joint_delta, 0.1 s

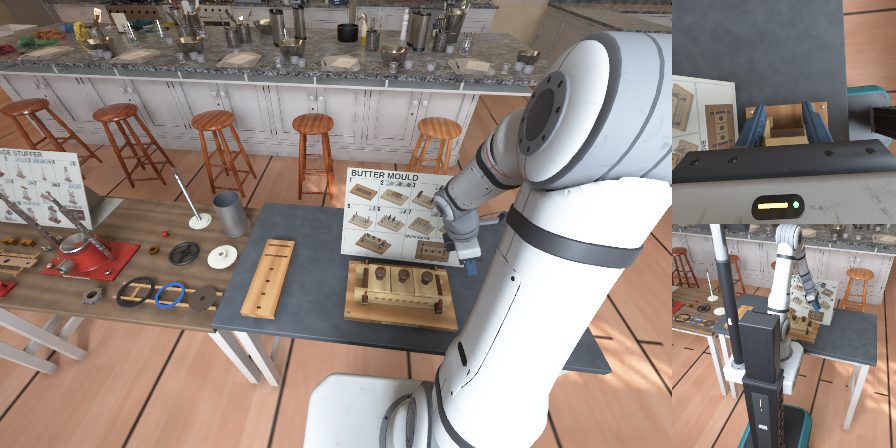R joints 8 15 130 -41 40 116, 435 -151 998, -2 -43 -90, -100 3 0, 42. Torso joints 531. Base. Camera 4 157 1563, 69 6 -72, 8 -100 0

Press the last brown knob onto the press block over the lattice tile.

R554485482506505432500 B500500500
